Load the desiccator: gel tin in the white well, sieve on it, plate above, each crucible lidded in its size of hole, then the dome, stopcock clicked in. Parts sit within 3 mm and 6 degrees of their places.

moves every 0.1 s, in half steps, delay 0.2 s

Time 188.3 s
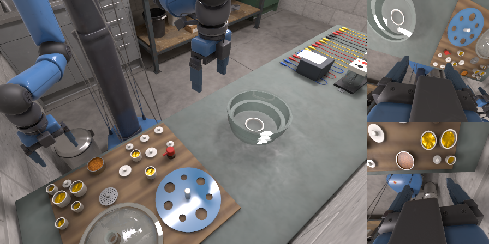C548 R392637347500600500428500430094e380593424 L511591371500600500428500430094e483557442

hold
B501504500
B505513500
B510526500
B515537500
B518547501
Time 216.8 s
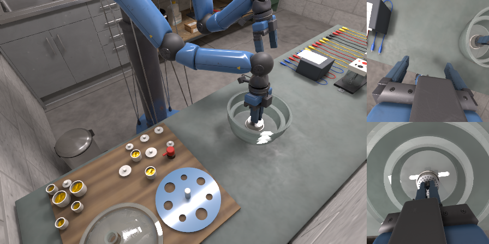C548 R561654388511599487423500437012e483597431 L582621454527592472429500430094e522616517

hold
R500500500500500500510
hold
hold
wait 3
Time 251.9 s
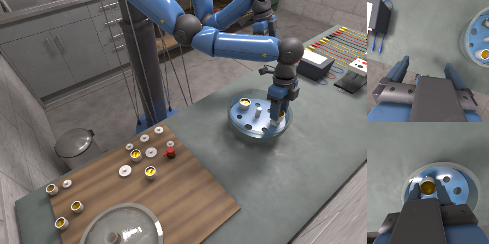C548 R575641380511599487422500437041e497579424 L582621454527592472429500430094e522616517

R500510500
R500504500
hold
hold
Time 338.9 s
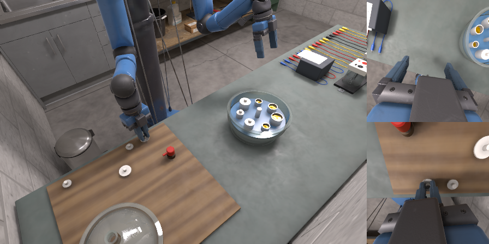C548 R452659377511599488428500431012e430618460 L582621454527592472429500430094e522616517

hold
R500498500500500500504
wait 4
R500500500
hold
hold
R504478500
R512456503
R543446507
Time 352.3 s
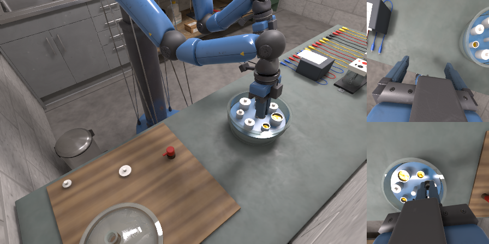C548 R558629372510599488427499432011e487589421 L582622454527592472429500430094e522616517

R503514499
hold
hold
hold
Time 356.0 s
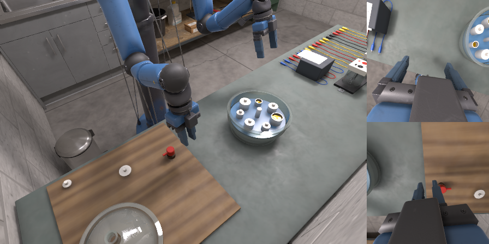C548 R492639354512598487426501432024e448611426 L582621454527592472428500430094e522616517

R396518475
R396518475
R396518475
R398518476
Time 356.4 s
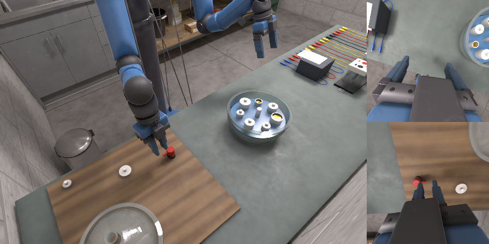C548 R469643349512599488426500433024e439613428 L582622454527592472428500430094e522616517

R412516480500502500500
R429512483
R449508488
R469506493499500502500
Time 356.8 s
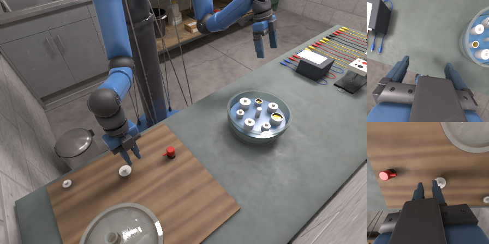C548 R447647344512599488425501433024e433613427 L582621454527592472428500430094e522616517

R486502496
hold
hold
hold
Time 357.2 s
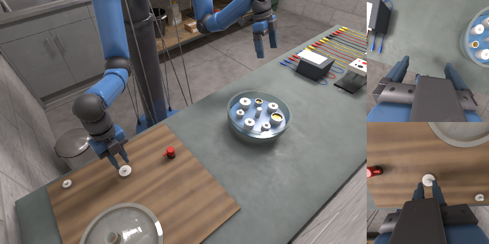C548 R439649342512599487425500433024e431613426 L582621454527592472429500430094e522616517

hold
R500514500
R500530500
R500540500
R500540500
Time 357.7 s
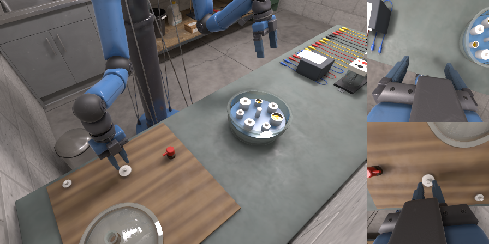C548 R439650342511599487425500434024e431613426 L582621454527592472429500430094e522616517

R500530500
R499518502
R499508502
hold
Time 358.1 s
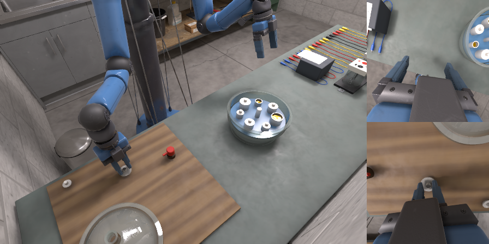C548 R439658342511599488425500434024e431613428 L582622454527592472429500430094e522616517

R500500500
R500500500500500500483
hold
hold
hold
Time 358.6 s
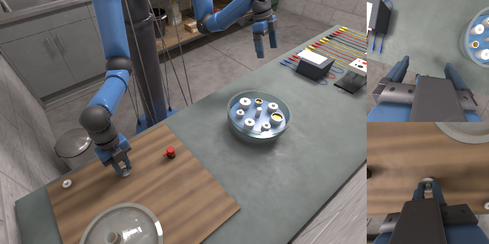C548 R439659342511599487425500434024e431613428 L582622454527592472429500430094e522616517

hold
hold
hold
R500498500500500500504
hold
R500500500
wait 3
R502480501
R510460503
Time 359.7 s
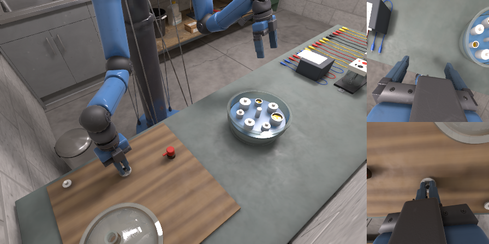C548 R439659342511599487425500434011e431613428 L582622454527592472429500430094e522616517

R538450511
R566448519
R586458524
R596470527
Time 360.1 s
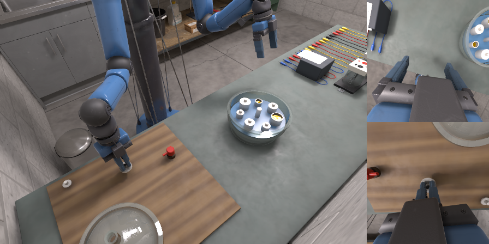C548 R443652343511599487425500434011e432613428 L582621454527592472429500430094e522616517

R599476529
R598480527
R598480527
R600480528
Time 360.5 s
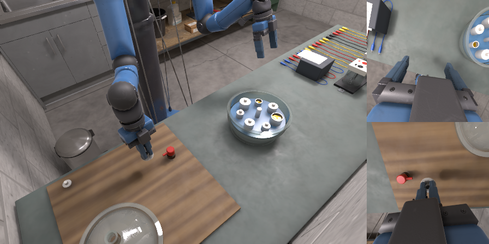C548 R463645349511599487425499434011e438613429 L582622454527592472429500430094e522616517

R600480528
R600482528
R599482529
R599480529
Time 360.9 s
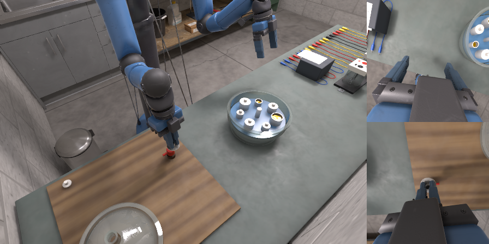C548 R485641355511599487425499434011e445612428 L582621454527592472429500430094e522616517

R598480527
R598480527
R600480528
R599480529
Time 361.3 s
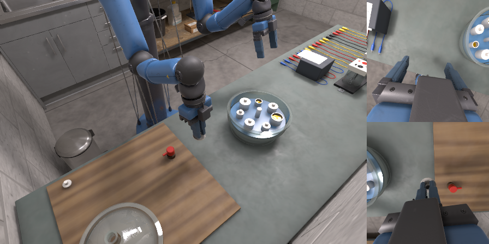C548 R507637361511599487425500434011e455609426 L582622454527592472429500430094e522616517

R597480528
R598480527
R600480528
R599480529
